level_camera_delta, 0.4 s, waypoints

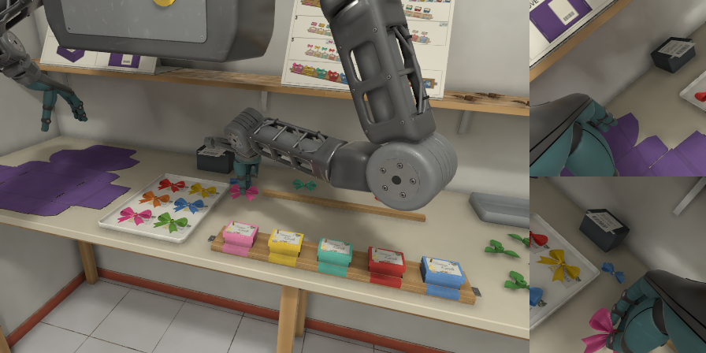R -39 398 792, 0 100 0, 7 0 100, 8, tips 15 37 125, 24 62 125, 6 58 125, -11 43 55. L -545 269 900, 1 100 1, -39 1 -92, 96, tips 15 12 123, 21 -106 124, 4 -106 125, -13 -107 122. Base. Camera 476, 2 41 91, 100 -5 0

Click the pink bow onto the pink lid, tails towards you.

R488494406500513499492t502518494i499492498m500491496r500500500 L500500500500500500500 B500500500
